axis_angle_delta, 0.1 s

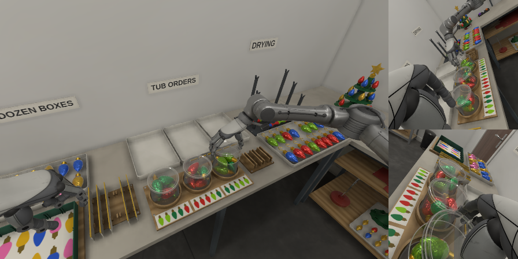R 672 -61 127, -5 2 -100, 27 96 0, 104, tips 9 -12 131, 26 121 130, 7 118 132, -11 116 130. L 522 480 312, 6 -16 -99, -36 92 -17, 28, tips 14 -21 134, 17 -81 136, 7 -47 80, -11 -44 71. Base. Camera 240 332 685, 70 -36 -62, -45 -89 2

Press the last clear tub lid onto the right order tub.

right position: -0.1 -0.2 -0.5; rotation: -0.58 -0.82 0.01 0.5; gripper: 10.1; thumb: -0.6 1.9 0.1; index: -0.4 -2.2 0.6; middle: 0.0 -1.0 0.1; ring: 0.2 -0.9 0.2
left position: 0.0 0.0 0.0; thumb: -0.1 0.0 0.0; middle: 0.0 0.0 -0.1; ring: 0.0 0.0 0.0
base: 0.0 0.0 0.0
